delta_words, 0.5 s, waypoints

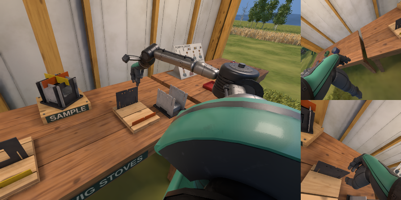R -54 330 688, -3 100 7, -46 -7 89, 24, tips 15 27 125, 21 66 125, 4 66 125, -13 67 122, -28 69 109. L -505 165 -305, 0 100 0, 86 0 -51, 96, tips 15 12 123, 21 -106 124, 4 -106 125, -13 -107 122, -28 -104 102. Base. Head -59 30. Camera 507, 4 54 84, 100 -7 0

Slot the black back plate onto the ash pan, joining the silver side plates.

R left 47 down 13 near 10 ccw 12 open 1t500500500i501501500m500501500r500500500l500500500 L right 0 B500500500
